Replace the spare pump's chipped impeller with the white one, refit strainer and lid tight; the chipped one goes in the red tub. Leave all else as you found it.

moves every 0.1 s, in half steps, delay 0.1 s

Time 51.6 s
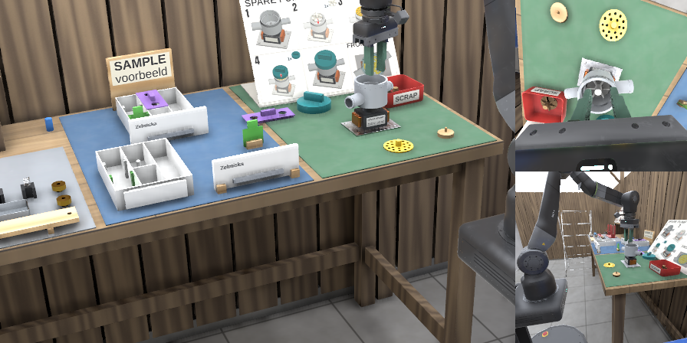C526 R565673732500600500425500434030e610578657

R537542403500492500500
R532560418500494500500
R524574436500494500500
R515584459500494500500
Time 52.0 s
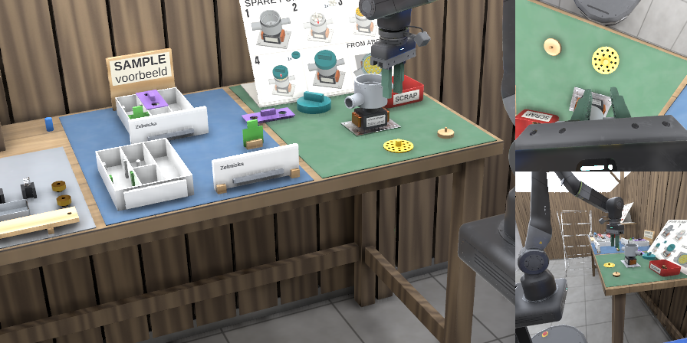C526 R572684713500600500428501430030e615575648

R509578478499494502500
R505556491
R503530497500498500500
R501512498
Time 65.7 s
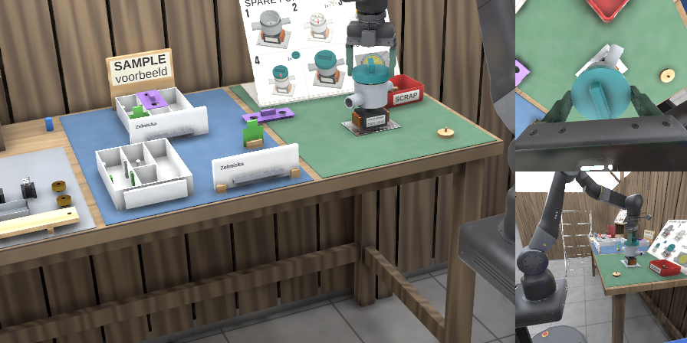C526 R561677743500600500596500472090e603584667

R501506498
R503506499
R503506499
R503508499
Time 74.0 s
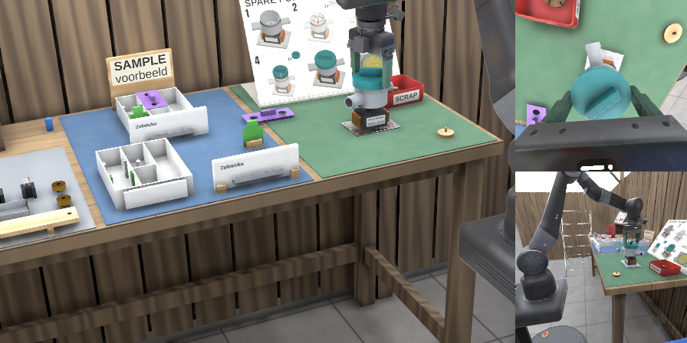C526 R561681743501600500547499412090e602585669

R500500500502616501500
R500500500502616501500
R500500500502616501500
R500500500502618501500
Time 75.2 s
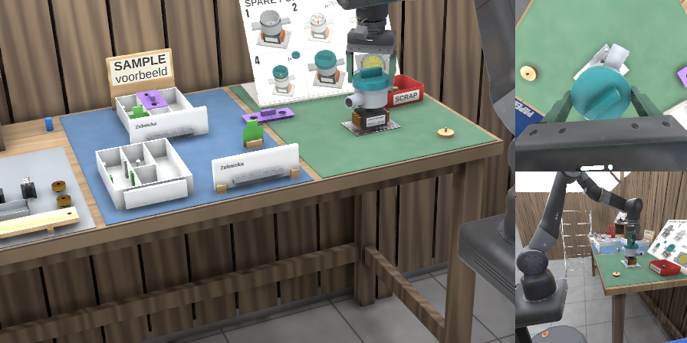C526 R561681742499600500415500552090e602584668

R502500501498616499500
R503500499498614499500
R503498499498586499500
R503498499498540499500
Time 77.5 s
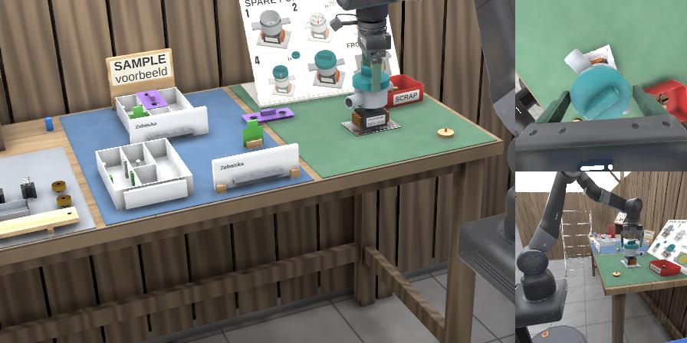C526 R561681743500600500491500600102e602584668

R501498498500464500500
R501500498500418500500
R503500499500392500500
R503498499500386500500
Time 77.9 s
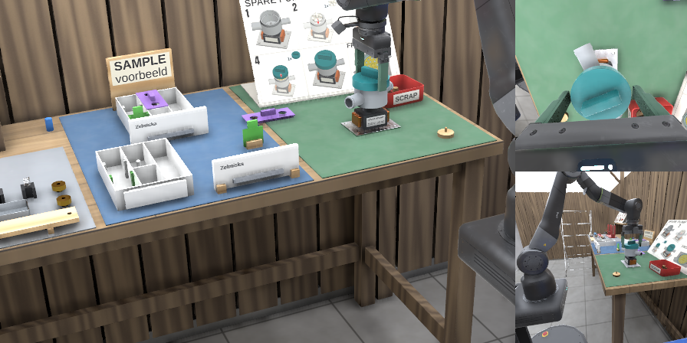C526 R561681743500600500444500583102e602584668

R503498499500384500500
R501498498500384500500
R501498498500384500500
R503498499500384500500
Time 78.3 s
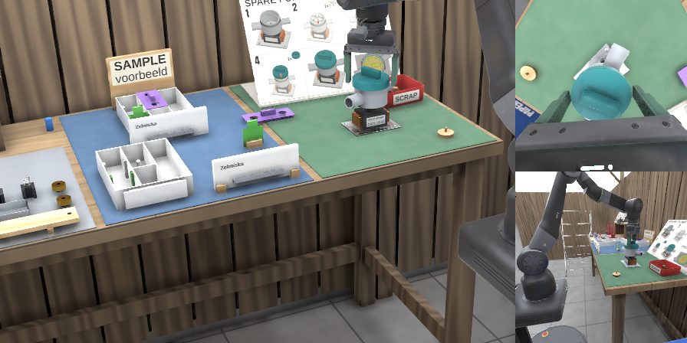C526 R561681743500600500401500510102e602584668

R503500499500386500500
R502500501500386500500
R500498500500384500500
R501498498502384501500
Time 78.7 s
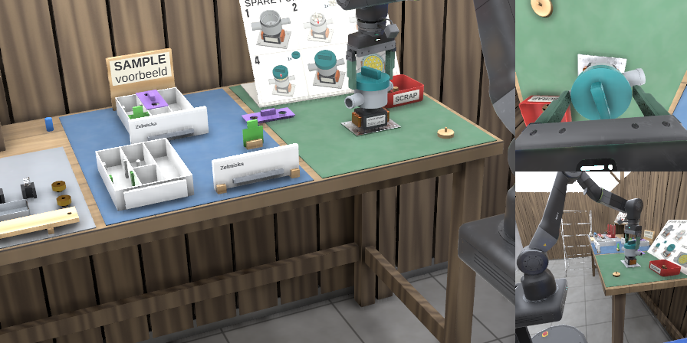C526 R561681743500600499427499431102e602585669

R501498496502384501500
R503498499500384500500
R503498499500384500500
R503500499500386500500
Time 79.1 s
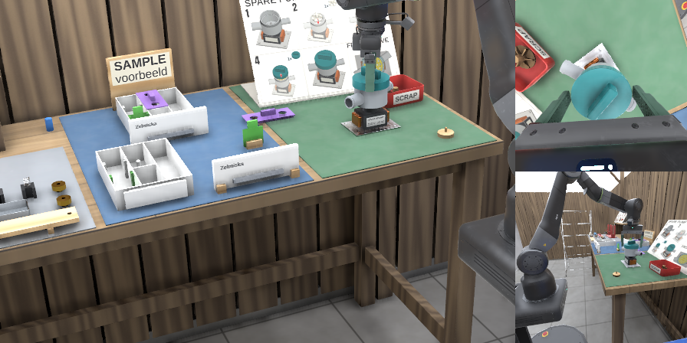C526 R561681743500600499506499400102e602585669

R501498498502386501500
R501498498502384501500
R501498498500384500500
R503498499500386500500
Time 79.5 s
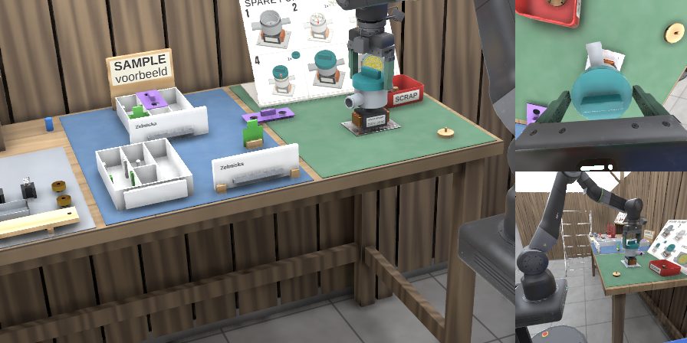C526 R561681743500600500580500440102e602585669

R503498499500418500500
R503498497502464501500
hold
hold
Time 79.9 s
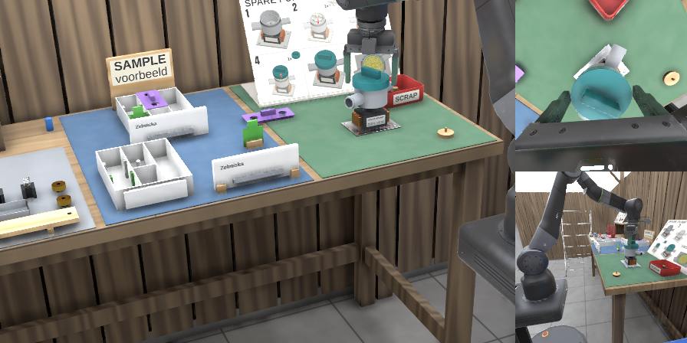C526 R561681742500600500596500473102e602584668

R500500500500502500493
hold
hold
hold
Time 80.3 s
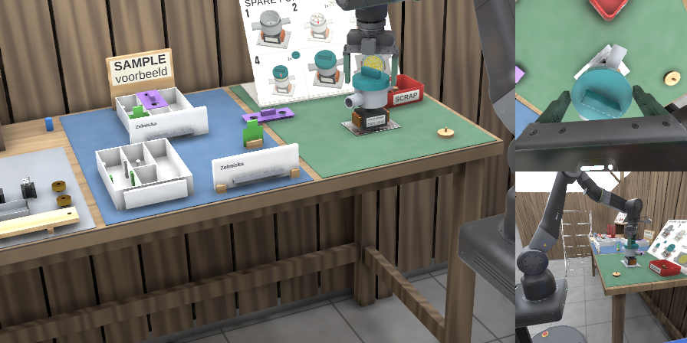C526 R561681743500600500596500472102e602584668

hold
R503498499500500500493
hold
R501498498500500500493
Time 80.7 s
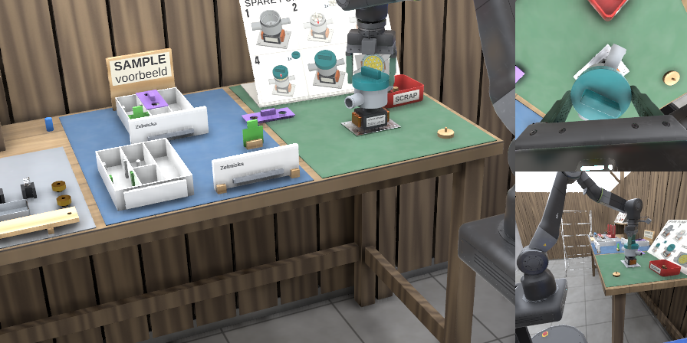C526 R561681743500600500596500472091e602584668

hold
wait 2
R501498498500532500500
R501498498500578500500
R501498498500604500500
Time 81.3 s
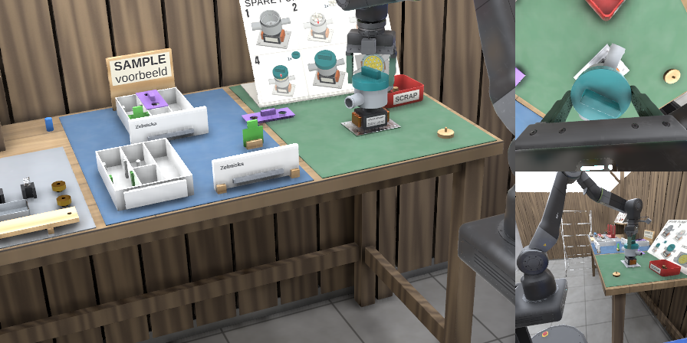C526 R561681743500600500590500456090e602584668

R500498500500608500500
R500498500500610500500
R500498500500610500500
R500498500500610500500
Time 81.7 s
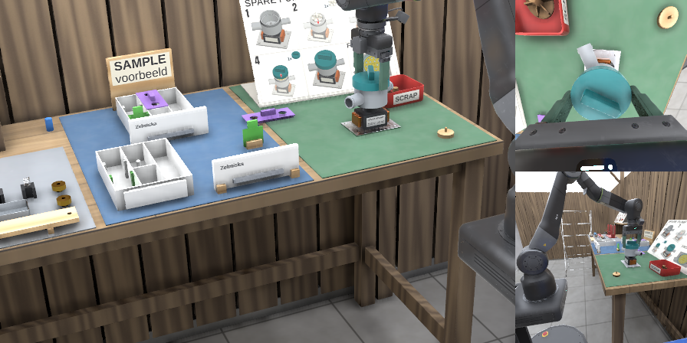C526 R561681743500600500530500405090e602585669

R500498500500610500500
R500498500500610500500
R500498500500610500500
R500498500500610500500
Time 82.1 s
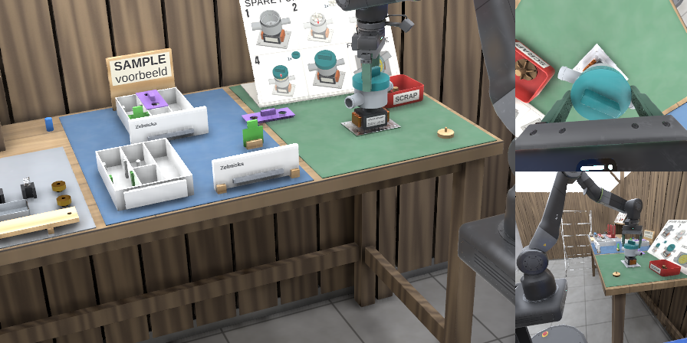C526 R561681742500600500450500413090e602585669

R500498500500612500500
R500498500500612500500
R502498501502610501500
R502498501502610501500
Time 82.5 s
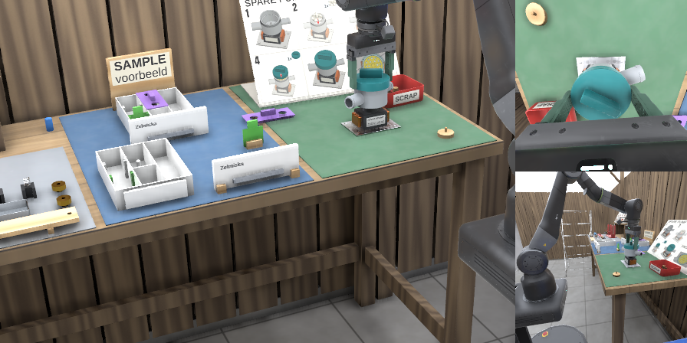C526 R561682742500600500402500478090e602585669

R502498501500610500500
R502498501500610500500
R502498501500610500500
R502498501500592500500
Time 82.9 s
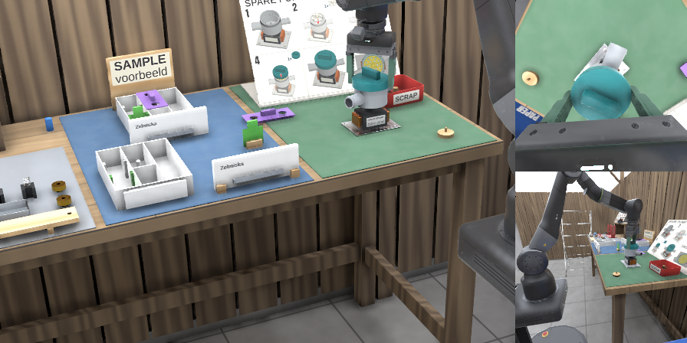C526 R561682742500600500417500556090e602585669

R502498501500566500500
R503498499500552500500
R503498499500548500500
R503498499500536500500
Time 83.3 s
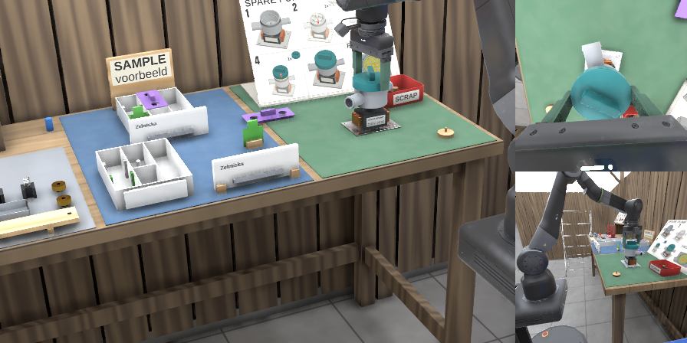C526 R561682742500600500453500588090e602584669

R503498499500520500504
hold
hold
hold
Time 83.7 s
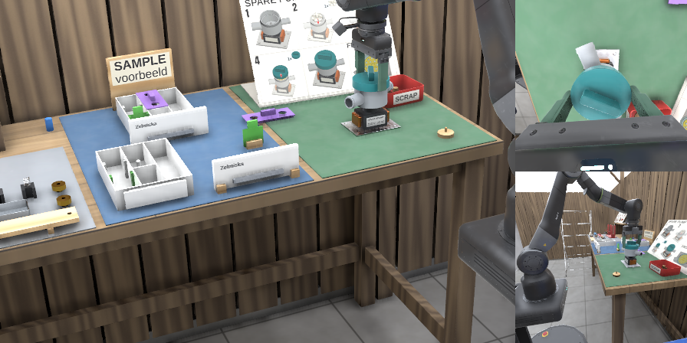C526 R561682743500600500458500591091e602585669

hold
hold
R501498498500512500519
hold
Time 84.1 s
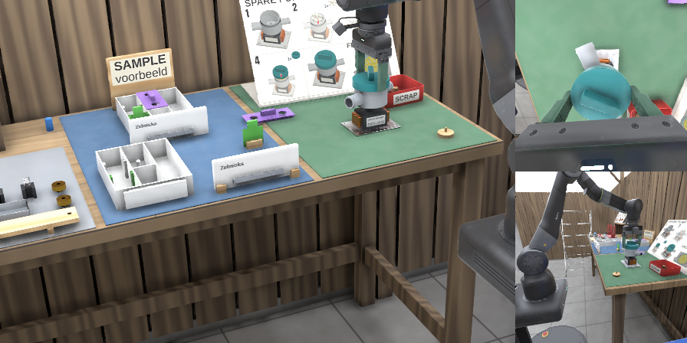C526 R561682743500600500461500592110e602585669

hold
hold
R503496499
R503486499
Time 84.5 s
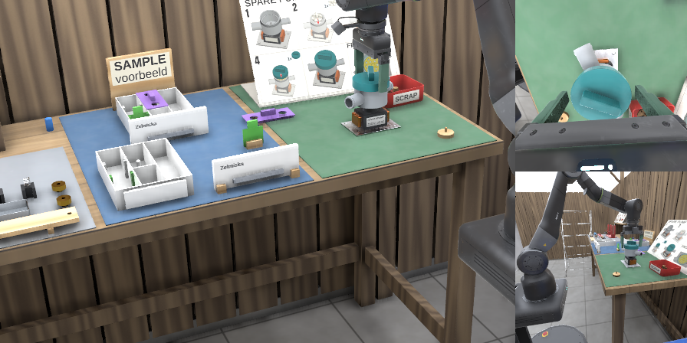C526 R561682743500600500463500593110e602584669

R503470499
R503448499
R501434498
R501426498
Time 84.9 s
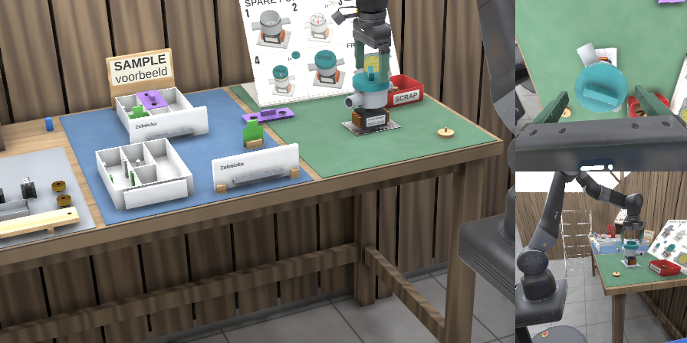C526 R561672743500600500463500593110e604583666

R503432499
R503450499
R503470499
R501486498
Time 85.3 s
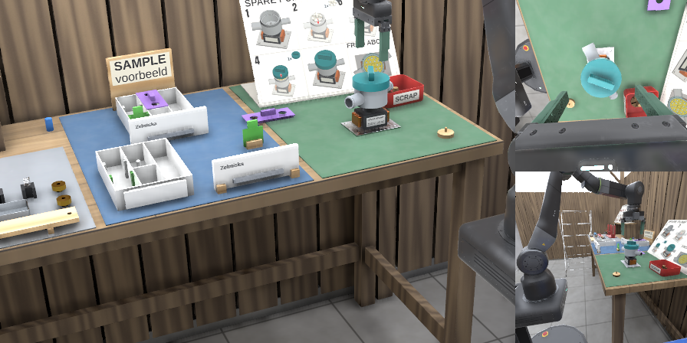C526 R562661743500600500463500593110e606581664

hold
hold
hold
hold
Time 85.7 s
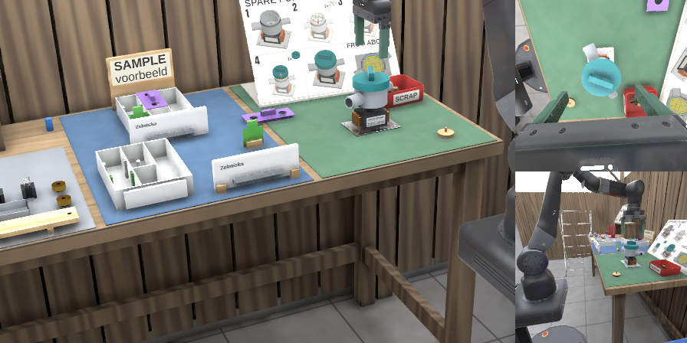C526 R561660743500600500463500593110e606581664

hold
hold
hold
hold
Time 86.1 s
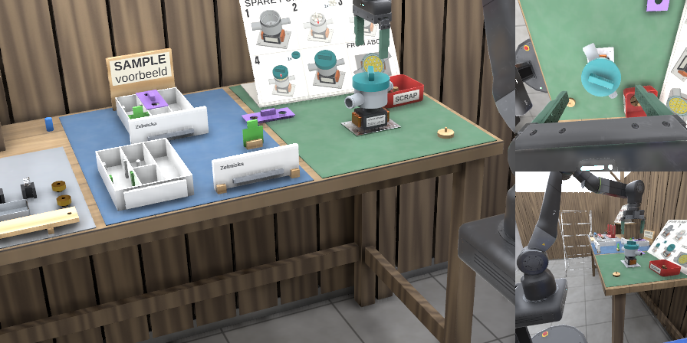C526 R561660743500600500463500593110e606581664

done
